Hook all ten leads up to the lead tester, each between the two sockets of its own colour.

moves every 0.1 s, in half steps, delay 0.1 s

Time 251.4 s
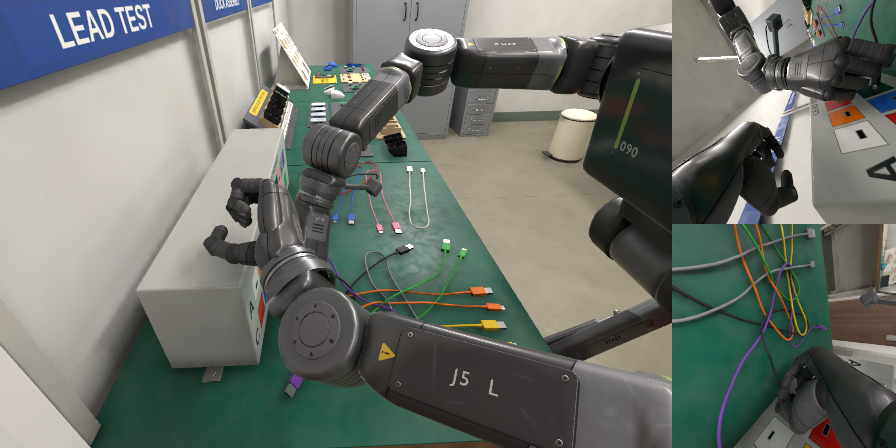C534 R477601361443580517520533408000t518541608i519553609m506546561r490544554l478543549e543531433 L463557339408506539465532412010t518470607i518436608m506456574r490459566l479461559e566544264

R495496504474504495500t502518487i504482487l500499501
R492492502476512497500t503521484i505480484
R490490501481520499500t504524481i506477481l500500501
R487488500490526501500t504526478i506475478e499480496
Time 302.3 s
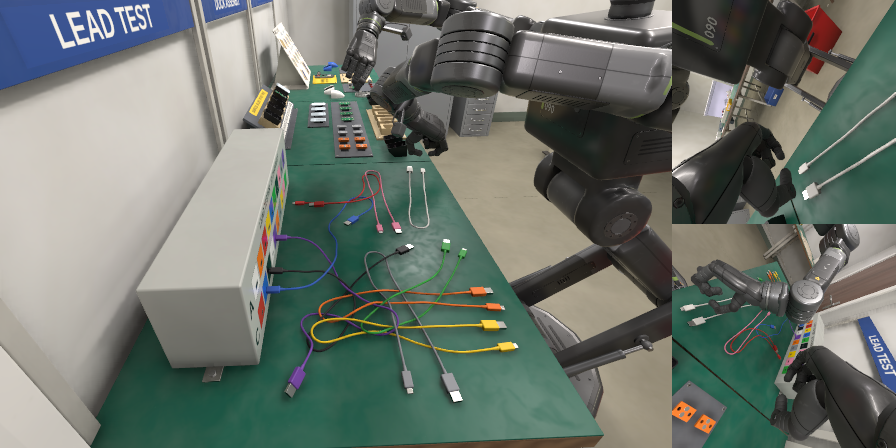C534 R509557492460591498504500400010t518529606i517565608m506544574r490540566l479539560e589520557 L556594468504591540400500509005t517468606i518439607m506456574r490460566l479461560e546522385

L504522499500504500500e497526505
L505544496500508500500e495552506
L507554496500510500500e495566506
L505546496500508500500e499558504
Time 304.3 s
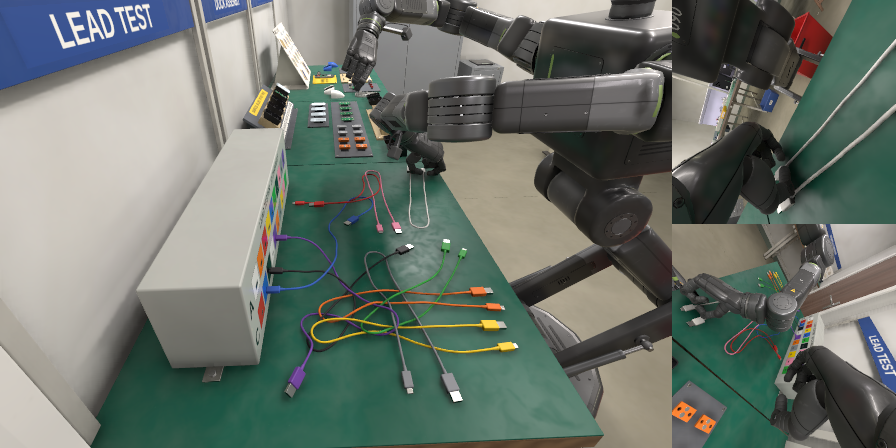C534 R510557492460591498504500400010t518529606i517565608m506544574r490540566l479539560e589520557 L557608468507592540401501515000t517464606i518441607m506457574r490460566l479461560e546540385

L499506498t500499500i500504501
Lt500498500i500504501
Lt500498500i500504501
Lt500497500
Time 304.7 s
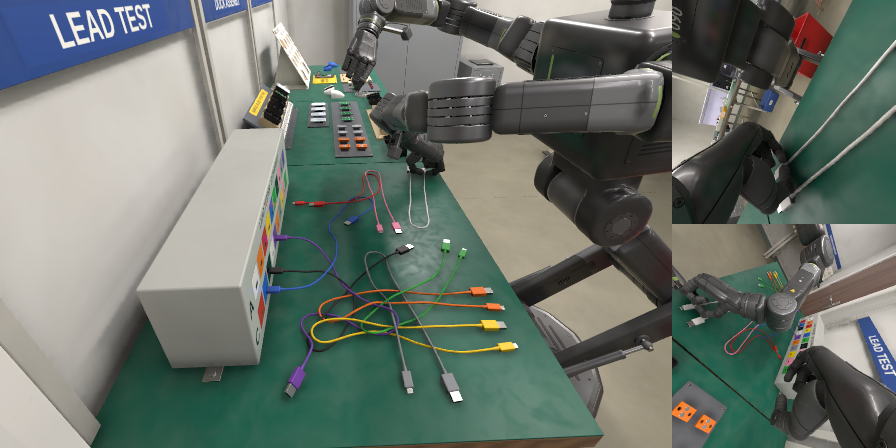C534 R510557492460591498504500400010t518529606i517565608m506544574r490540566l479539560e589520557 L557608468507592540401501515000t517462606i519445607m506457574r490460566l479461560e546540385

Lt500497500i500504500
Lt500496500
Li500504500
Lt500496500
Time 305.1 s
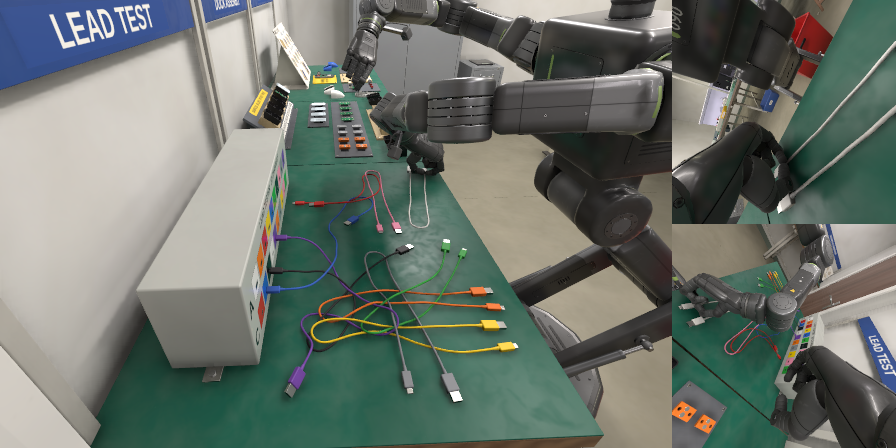C534 R510557492460591498504500400010t518529606i517565608m506544574r490540566l479539560e589520557 L557608468507592540401501515000t517460606i519446607m506457574r490460566l479461560e546540385

Lt500499499i500501500
Lt501496497i501504498m500500498r500500498l500500498
Lt501493495i501507496m500500497r500500497
Lt501492496i501508497m500500497r500500497l501500497
L499506498m500500497r500500497e502514501
L498506501m500500497r500500497l501499497e502518501
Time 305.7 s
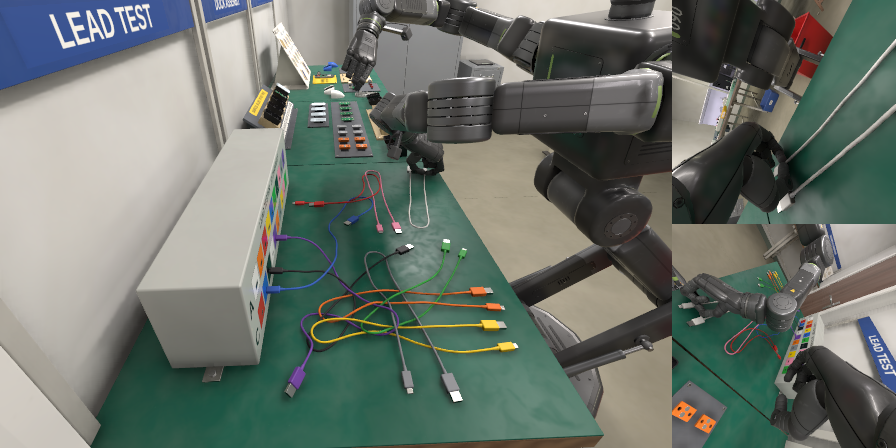C534 R510557492460591498504500400010t518529606i517565608m506544574r490540566l479539560e589520557 L557608468507592540401501515000t517459606i519446607m506456571r490460563l479461557e546540385

Lm500500497r500500497e502520501
L499506502m500500497r500500497l500500498
Lm500500497r500499497l500500498e502520501
Lm500500497l500500498
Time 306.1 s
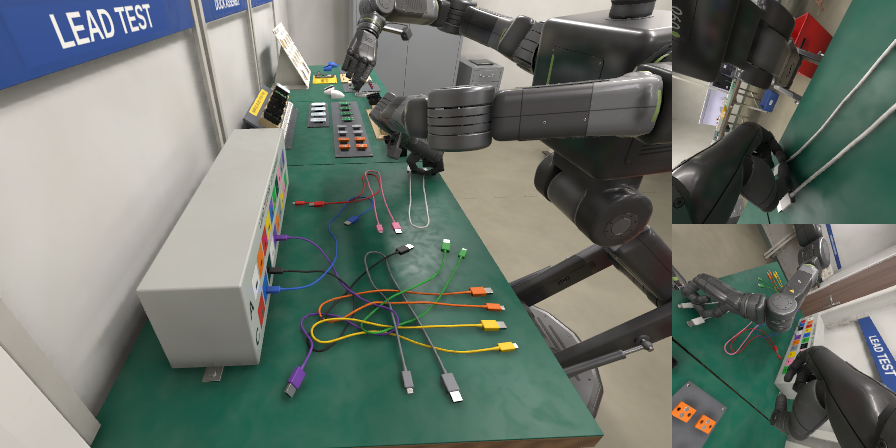C534 R509557492460591498504500400010t518529606i517565608m506544574r490540566l479539560e589520557 L557608468507592540401501515000t517459606i519446607m506456567r490460559l479460554e546543384

L501506502m500500497r500499498l500499498e502522501
Lr500499498e502518501
Lm500499498l500499499
L501502502r499499499l500499499
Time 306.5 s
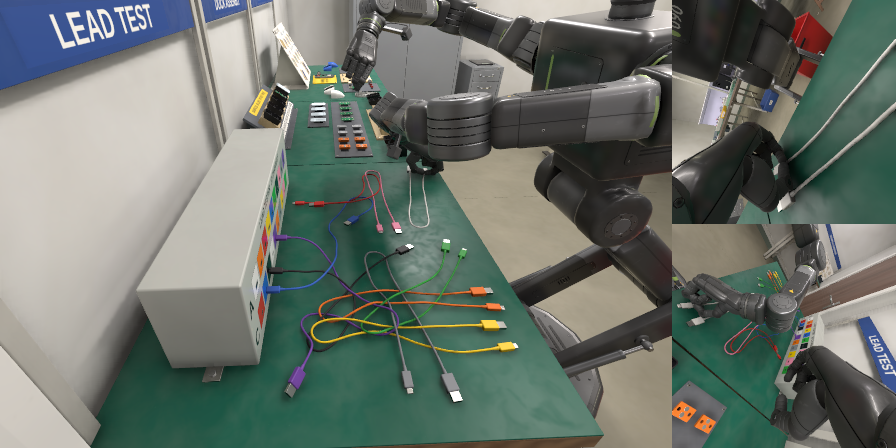C534 R509557492460591498504500400010t518529606i517565608m506544574r490540566l479539560e589520557 L557608468507592540401501515000t517459606i519446607m506456564r490458557l478459552e546546384

L500494500m500499499r499499499
L500484500e501508498
L502472499e503514495
L504466499t501494496i501506497r500499500e503510495
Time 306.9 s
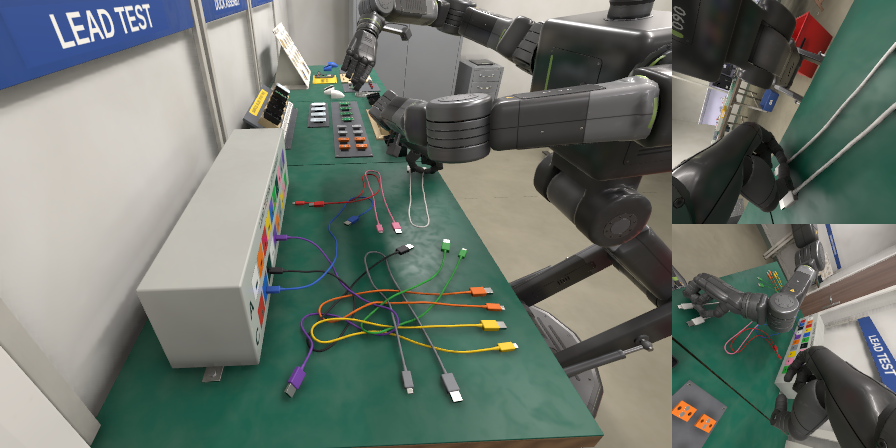C534 R509557493460591498504500400010t518529606i517565608m506544574r490540566l479539560e589520557 L557606469507592540401501515000t517459607i519447608m506455563r490458556l478459551e546546384

L503462497t501496497i501504498
L503470497m500500501r500500501l500500501
L502482499m500500502l501500501
hold
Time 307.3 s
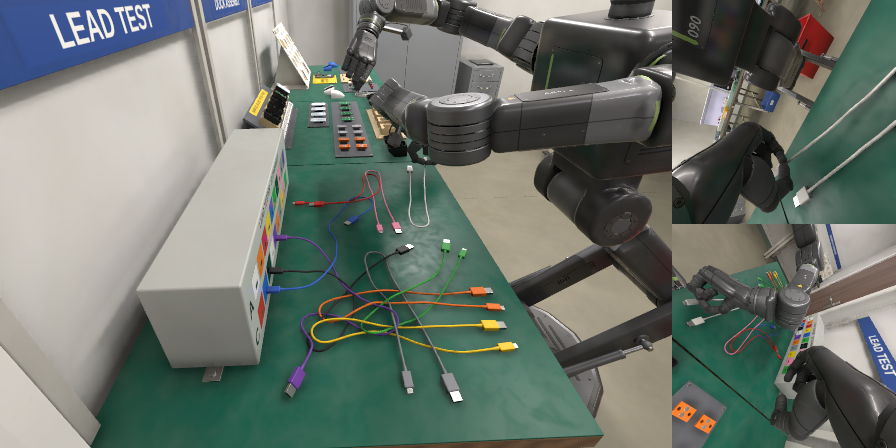C534 R509557492460591498504500400010t518529606i517565608m506544574r490540566l479539560e589520557 L557600469507592540401500515000t518460607i519447608m506455563r490457557l478458551e546546383

Lr500500501
L501498498
hold
hold
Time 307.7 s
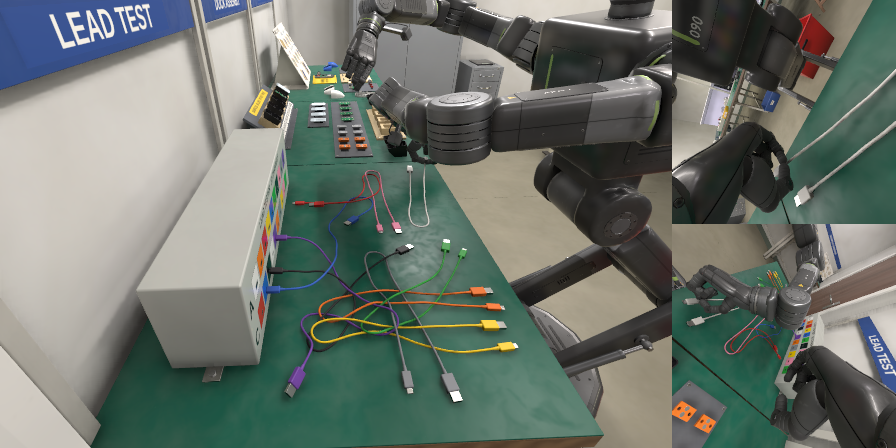C534 R509557492460591498504500400010t518529606i517565608m506544574r490540566l479539560e589520557 L557600469507592540401501515000t518460607i519447608m506455565r490458558l479459552e546546383

hold
hold
L493486490500492500500
L483474480500482500500t501492495i501507496m500501501r500501501l500501501
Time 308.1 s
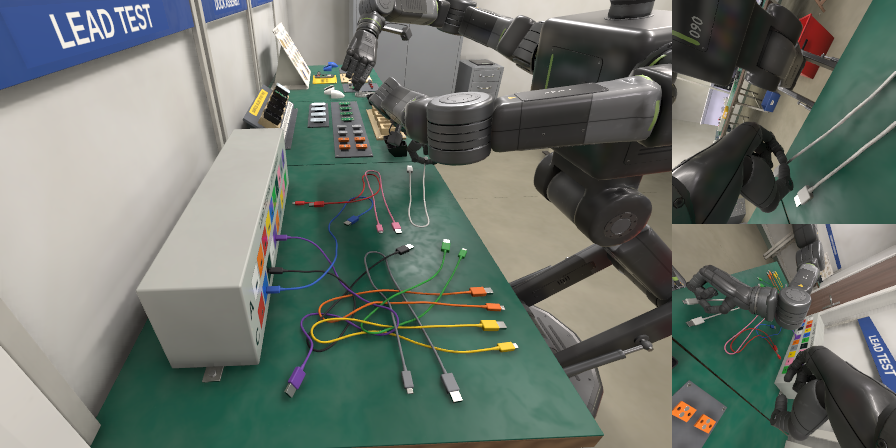C534 R509557492460591498504500400010t518529606i517565608m506544574r490540566l479539560e589520557 L557600469507592540401501515000t518460607i519447608m506455565r490457558l479459552e546546383

L472464469502474499500t502487492i502511493
L463460461502470499500t502484490i503514491m500500499r500500499
L448454451500468500500r500499498l500499499
R501498496 L435450443500468500500m500499498
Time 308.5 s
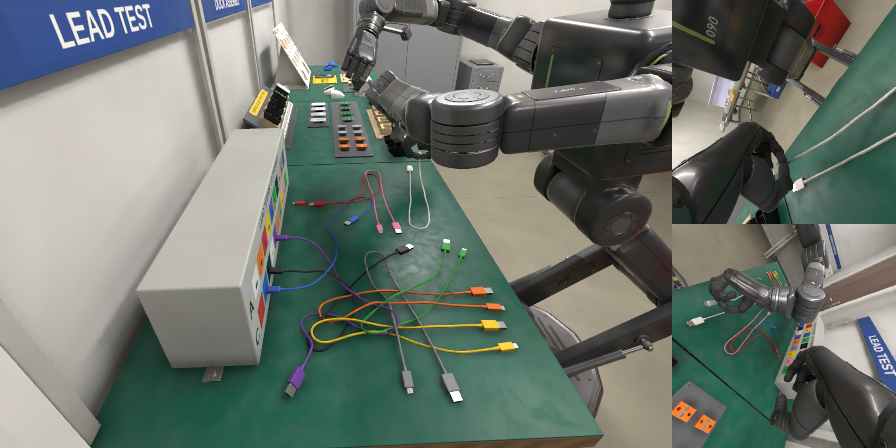C534 R509557492460591498504500400010t518529606i517565608m506544574r490540566l479539560e589520557 L550593462499591541400501497000t517459607i519447608m506456564r490458558l478459553e545543373

R494498475496498507500 L429452438500468500500l500499498
R485498450494496514500 L427450439500468500500t502484489r500499499
R477498423490494524500 L427450439500468500500
R470500409487494527500 L428452436500470500500
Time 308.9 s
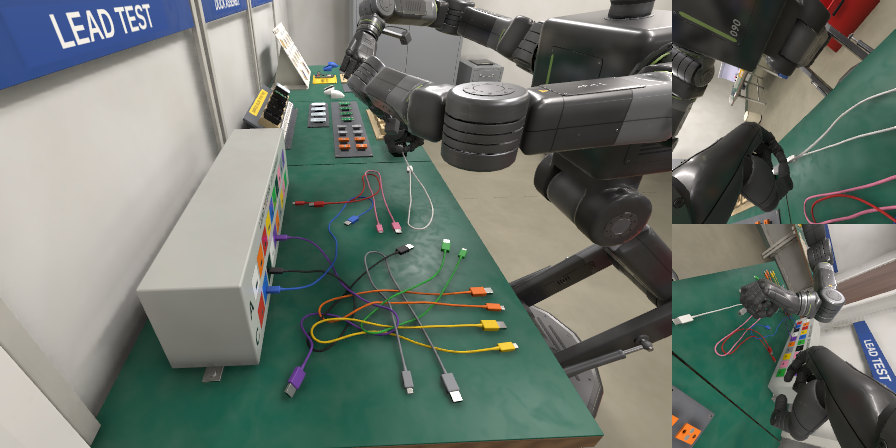C534 R507557486454589495506497400010t518529606i517565608m506544574r490540566l479539560e588520557 L535583451490591539403501475000t517459607i519447608m506455563r490457556l478458551e546538360

R467500399484492530500e460500479 L432458433500468500500
R467498397485492532500e455498474 L435466430500466500500
R466498395485492534500e451498469 L445482423501464502500
R468500393485492534500e447500464 L458498417499464502500
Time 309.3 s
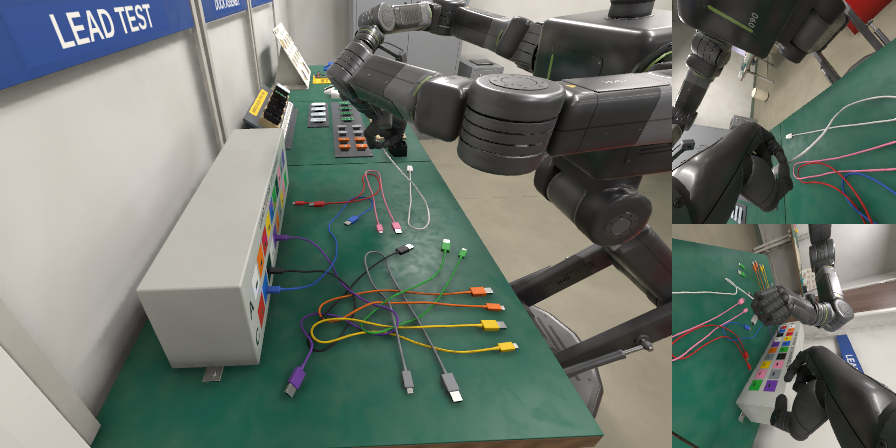C534 R499557466438577484512489401010t518529606i517565608m506544574r490540566l479539560e580520552 L521576437482591536411501454000t517459607i519447608m506455563r490457556l478458551e548533349

R467500391483490534500e441504457 L468510414499464502500
R466500393483490534500e439506452 L472516414500464500500
R464502396485492532500e436500442 L475522411500464500500
R464500394485492532500e437478431 L475520411500464500500
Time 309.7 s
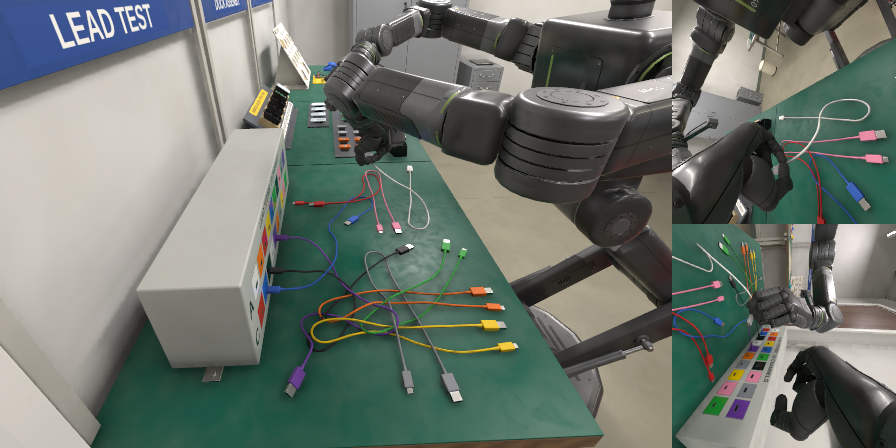C534 R491557444424558472522483404010t518529606i517565608m506544574r490540566l479539560e568520544 L513579420473591530426500433000t517459607i519447608m506455563r490457556l478458551e554533334

R466500393485492532500e437460415 L475520411500464500500
R466500395483492534500e439468408 L475520411500464500500
R466498395483492534500 L473520412500462500500
R466500395485492534500 L474522416500464500500
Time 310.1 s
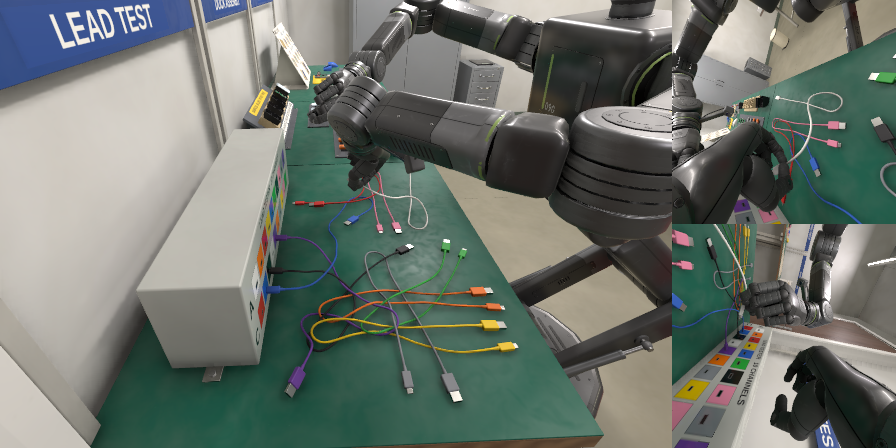C534 R484556423415537462532478408010t518529606i517565608m506544574r490540566l479539560e556514528 L508583402466591523445500416000t517459607i519447608m506455563r490457556l478458551e562534321

R464500396485492534500 L474520416500464500500
R465500398485492532500 L474518416500464500500
R467500405484492530500e462552409 L474520414498462501500
R472500414485492527500e471544411 L474520414498462501500
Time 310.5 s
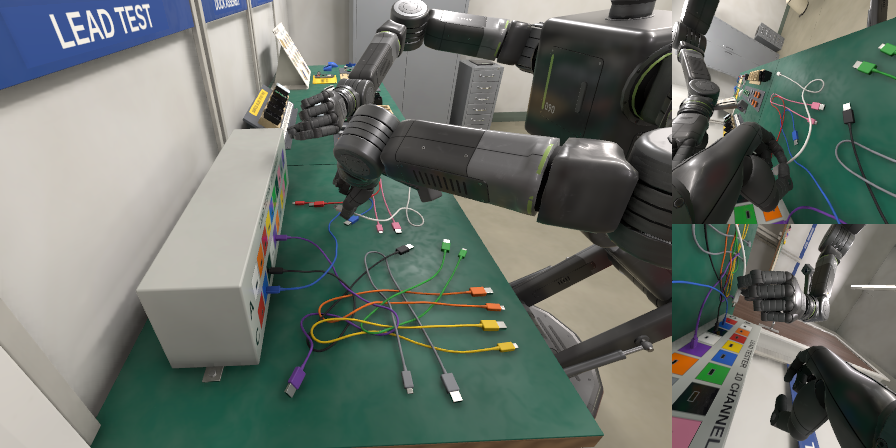C534 R476556402412514455542477412010t518529606i517565608m506544574r490540566l479539560e545522510 L502587384462592514468501405000t517459607i519447608m506455563r490457556l478458551e571536312

R480500435490494522500 L476520415499464502500
R487498456494496514500 L474518420501466502500
R494496481496500507500 L469524447501470504500
R499496496 L463528480500476506500
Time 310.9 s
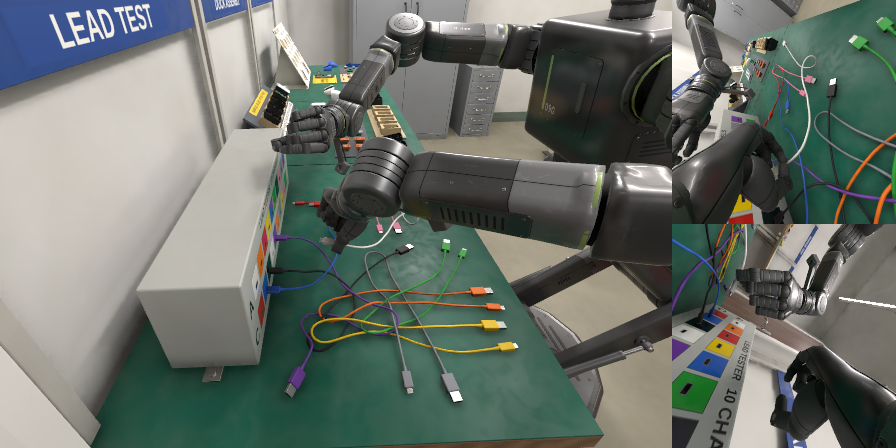C534 R472556389413499451548478415010t518529606i517565608m506544574r490540566l479539560e541529495 L496592367459591504492501400000t517459607i519447608m506455563r490457556l478458551e578537306

R501498504 L460532514498484509500t503483488i504515489
L460530535498490509500t502484489i503514490
L466524540498494509500t503483488i504515489
L476518532500496506500t502484490i503514491
